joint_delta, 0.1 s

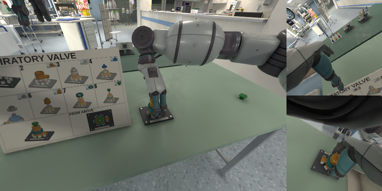R joints 135 44 -94 106 131 -104 -109, 588 -162 56, 0 -1 -100, -100 8 0, 63, tips 21 16 153, 34 99 155, 9 100 154. L joints 131 39 -50 99 66 -110 46, 769 190 355, 0 1 -100, -100 0 0, 119, tips 21 14 152, 30 -130 154, 6 -130 154. Torso joints 269. Base. Camera 264 -23 380, 76 -21 -62, -27 -96 0

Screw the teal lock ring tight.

R500500500500500500501493t500505500i500496500m500496500 B500500500
